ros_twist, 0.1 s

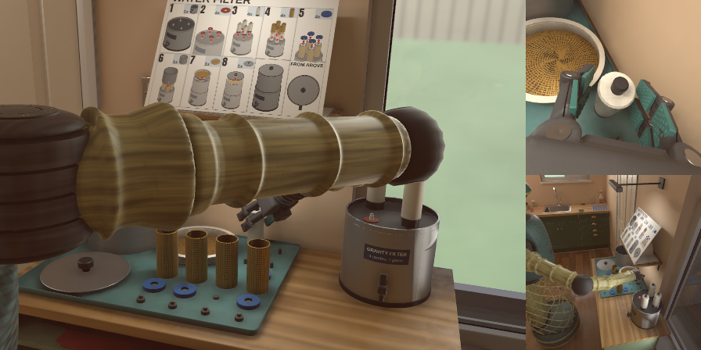R 955 -111 97, 40 63 -67, 84 -54 -1, 62. Base. Camera -293 -593 631, 89 33 -30, 36 -93 3

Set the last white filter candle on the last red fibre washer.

twist: {linear: {x: 0.001, y: 0.004, z: -0.001}, angular: {x: 0.00, y: 0.00, z: 0.00}}
gripper: {position: 0.053}
cmd_vel: {linear: {x: 0.000, y: 0.000}, angular: {z: 0.00}}
